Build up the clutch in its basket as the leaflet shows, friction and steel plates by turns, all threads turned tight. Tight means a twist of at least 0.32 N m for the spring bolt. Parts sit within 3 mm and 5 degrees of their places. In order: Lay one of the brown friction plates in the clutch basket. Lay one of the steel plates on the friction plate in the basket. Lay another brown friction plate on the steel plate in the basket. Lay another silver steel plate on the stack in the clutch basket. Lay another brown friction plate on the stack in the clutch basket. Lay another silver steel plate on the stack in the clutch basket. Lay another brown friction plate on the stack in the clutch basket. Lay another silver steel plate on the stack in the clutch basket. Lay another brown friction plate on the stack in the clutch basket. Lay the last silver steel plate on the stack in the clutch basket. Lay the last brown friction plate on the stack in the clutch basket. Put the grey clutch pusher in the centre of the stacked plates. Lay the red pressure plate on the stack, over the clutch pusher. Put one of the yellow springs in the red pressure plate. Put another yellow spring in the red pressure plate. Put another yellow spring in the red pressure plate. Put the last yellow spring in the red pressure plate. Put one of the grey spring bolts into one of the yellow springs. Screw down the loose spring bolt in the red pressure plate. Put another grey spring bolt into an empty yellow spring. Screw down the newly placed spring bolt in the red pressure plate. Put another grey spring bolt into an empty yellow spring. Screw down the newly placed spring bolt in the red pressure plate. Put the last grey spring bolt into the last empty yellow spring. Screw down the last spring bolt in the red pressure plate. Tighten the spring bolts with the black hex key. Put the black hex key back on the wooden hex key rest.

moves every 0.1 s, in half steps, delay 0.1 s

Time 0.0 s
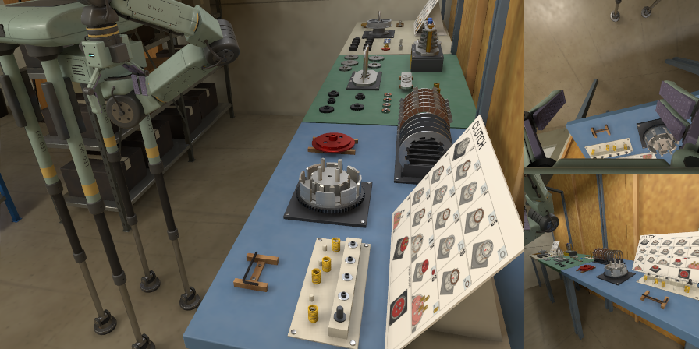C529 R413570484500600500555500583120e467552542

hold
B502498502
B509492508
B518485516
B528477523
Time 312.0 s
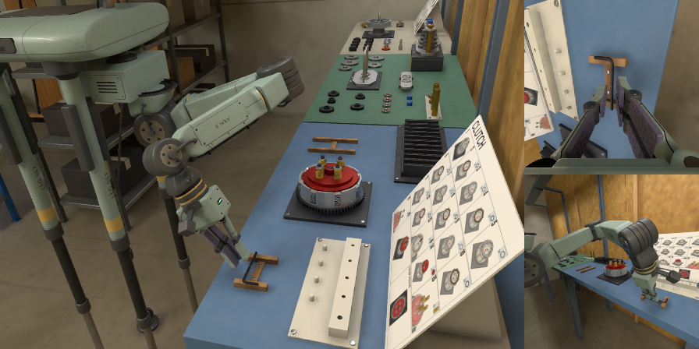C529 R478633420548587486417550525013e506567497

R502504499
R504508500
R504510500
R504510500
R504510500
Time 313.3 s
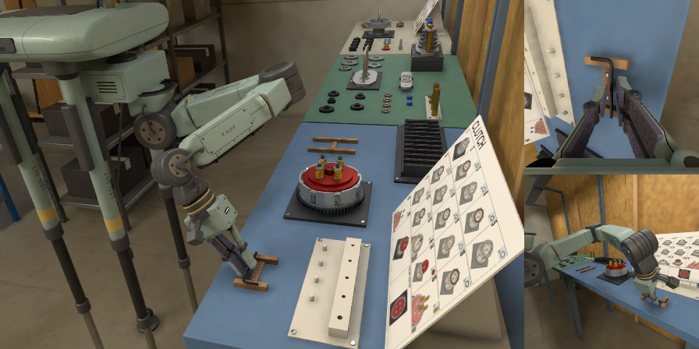C529 R481639420548586485417550525013e507570498

hold
R500500500500500500487
hold
hold
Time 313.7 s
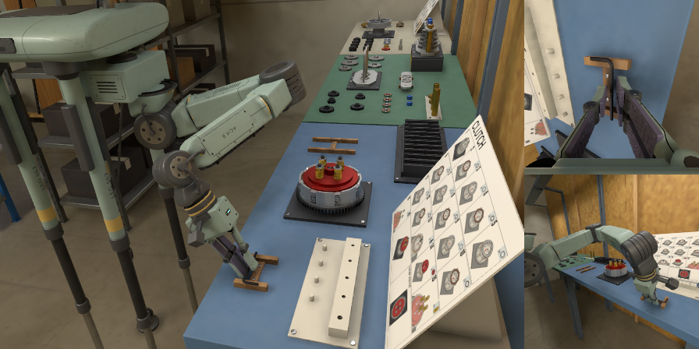C529 R481639420548586485417551525012e507570498

hold
hold
hold
hold
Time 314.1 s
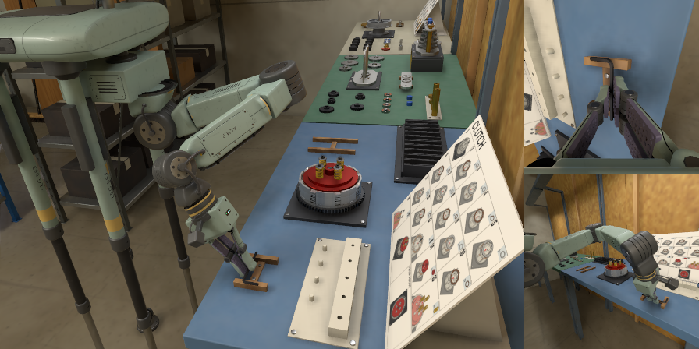C529 R481639420548586485417551525004e507570498

hold
R500492500
R500484500498498501500
R503472505495496503500
R509462511490490506500
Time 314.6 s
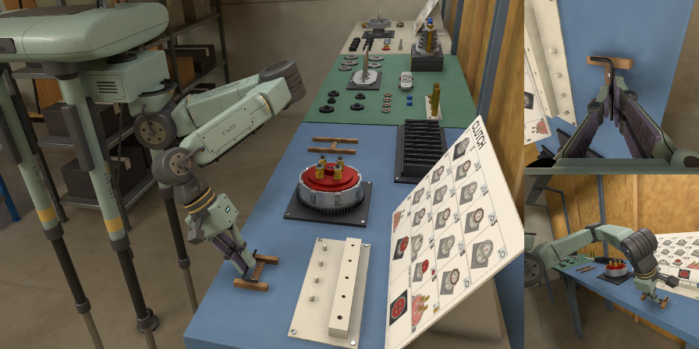C529 R481636420548586484417550523004e507569500

R517454520477480511500
R524450530464470518500
R533452541454462524500
R537454548447456528500
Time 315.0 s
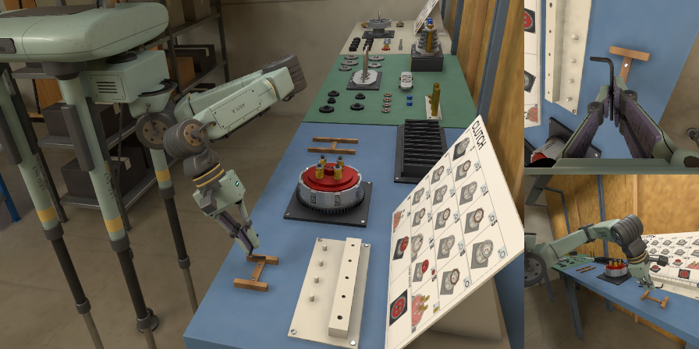C529 R486626426541587473409541494004e510571519

R538456550446454534500e501574641
R540456549448456537500
R540456549450456541500
R541454550450456545500
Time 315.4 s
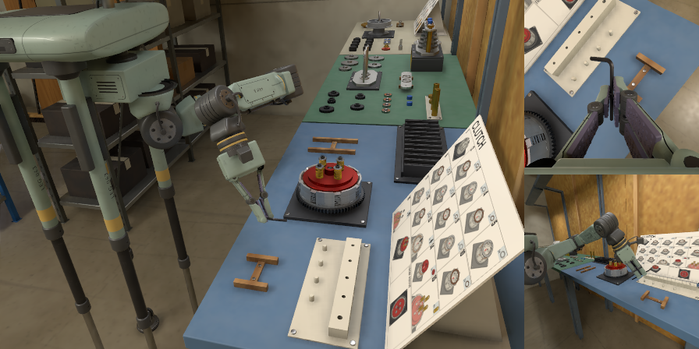C529 R494616437531581451412506454004e507588548

R540456549455458550500
R540456549456460551500
R540456549458462555500
R541458550460464558500
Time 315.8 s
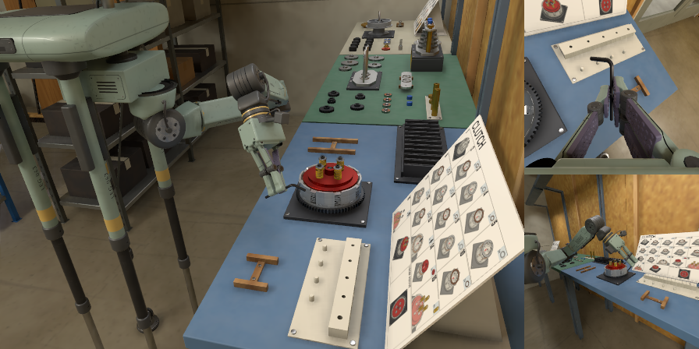C529 R502606448520571433436457436004e498608567

R541466550464468561500
R543476554465470562500
R547488561470474559500
R552498565476478554500
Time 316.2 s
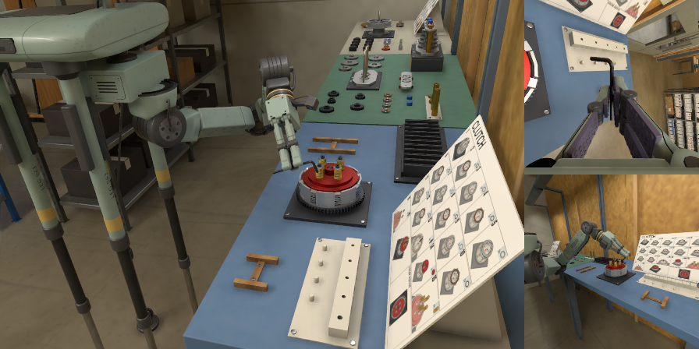C529 R511601460507558419477421442004e487625575

R556506572480484542500
R556510572487490526500e463544512
R548512562495494512500e476526507
R536512546500498504500
